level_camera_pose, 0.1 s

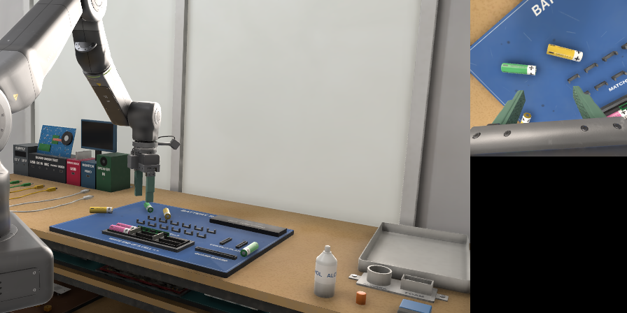R -243 296 1271, 0 100 -1, 52 -1 -85, 76. Base. Camera 368, 1 14 99, 100 -5 0
R439574568500600499552499415076 B500500500

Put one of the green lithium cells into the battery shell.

R440577580500600500539500408076
